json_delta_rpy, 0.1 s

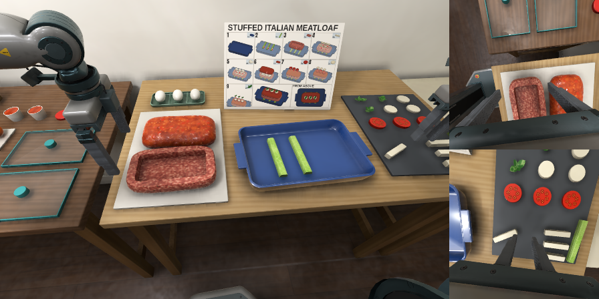R 486 -684 76, 0 1 -100, -15 -99 -1, 38. L 515 196 142, 0 0 -100, 100 -4 0, 128. Base. Head -9 49. Camera 131 -13 545, 64 -10 -76, -15 -99 0

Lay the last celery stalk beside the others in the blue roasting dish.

{"right": {"position": {"x": -1.4, "y": -23.6, "z": -0.1}, "rotation": {"roll": 0.0, "pitch": -0.1, "yaw": -0.5}}}
